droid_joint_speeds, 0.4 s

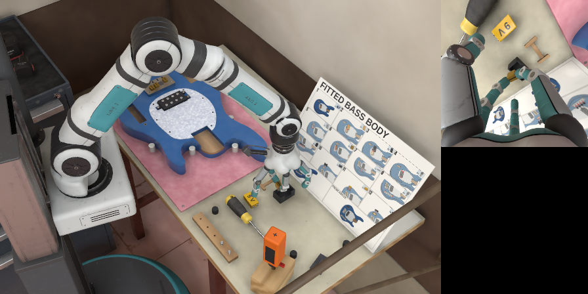R joints 9 33 105 0 42 -18, 579 -85 73, 0 -1 -100, 99 15 0, 123, tips 0 -85 146, 14 -4 148, 33 45 146, -40 55 146, -16 -5 149. Torso joints 665. Base. Camera 107 -1004 1354, 21 64 -74, 94 -33 -2

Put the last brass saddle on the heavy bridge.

[-0.43, -0.22, 0.33, 0.00, -0.10, 0.40, 0.23, 0.000, 0.000, 0.000, 0.000, 0.000, 0.000, 0.000, 0.000, 0.000, 0.000, 0.000, 0.000, 0.000, 0.000, 0.000, 0.000, 0.000, 0.000, 0.000]
